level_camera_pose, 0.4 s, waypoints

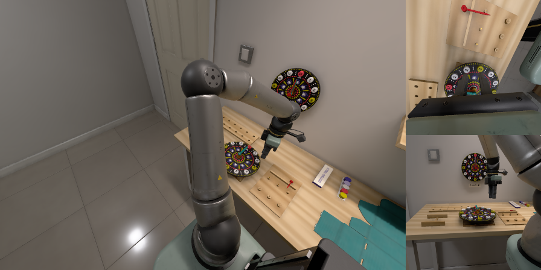R 281 543 410, -12 99 -10, -45 -15 -88, 25. Base. Camera 672, 0 72 70, 100 0 0
R570636352488599490455485412025 B500500500

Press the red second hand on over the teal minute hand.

R579636349484598486423479440025
